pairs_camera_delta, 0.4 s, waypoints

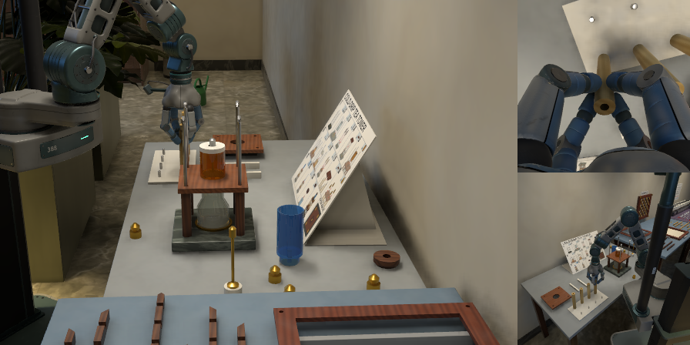R -212 -96 2004, 0 94 35, 84 -19 51, 15, tips 0 -16 156, 17 0 157, 0 17 157, -16 0 157. Base. Camera 1459, 0 -94 -35

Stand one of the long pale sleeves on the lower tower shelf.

position x=-1 y=-63 z=-47 grip=-15 thumb thumb_x=+0 thumb_y=+11 thumb_z=-5 index index_x=-18 index_y=+0 index_z=-10 middle middle_x=+0 middle_y=-18 middle_z=-10 ring ring_x=+19 ring_y=+0 ring_z=-11 | base forward=+0 left=+0 turn_left=+0.0
